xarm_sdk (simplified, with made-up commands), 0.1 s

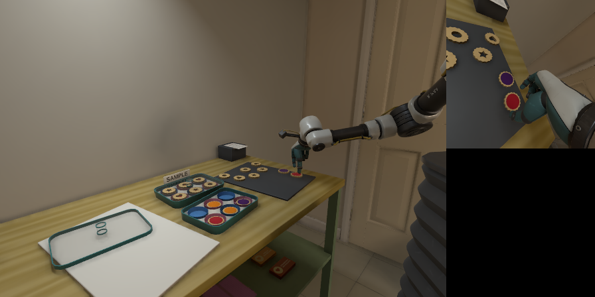R 330 -604 47, 0 0 -100, 14 -99 0, 39, tips 15 9 125, 15 84 125, 6 43 74, -9 40 66, -21 39 59. Base. Camera 480 440 411, 16 -95 -26, -99 -16 -3
arm.set_servo_cartesian([329.9, -604.3, 46.8, 180.0, 0.0, 7.9])
arm.set_gripper_position(348)
arm.move_thumb(15.0, 9.4, 124.5)
arm.move_index(15.0, 84.0, 125.4)
arm.move_middle(6.2, 43.5, 74.1)
arm.move_ring(-9.5, 40.2, 65.6)
arm.move_little(-21.1, 38.5, 59.2)
base.move(0.0, 0.0, 0.0)

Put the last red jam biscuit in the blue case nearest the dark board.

arm.set_servo_cartesian([330.5, -605.0, 42.2, 180.0, -0.1, 7.9])
arm.set_gripper_position(349)
arm.move_thumb(14.9, 9.5, 124.6)
arm.move_index(15.0, 84.5, 125.4)
arm.move_middle(6.2, 43.5, 73.5)
arm.move_ring(-9.5, 40.3, 65.4)
arm.move_little(-20.9, 38.5, 59.3)
base.move(-0.1, -0.1, 0.0)
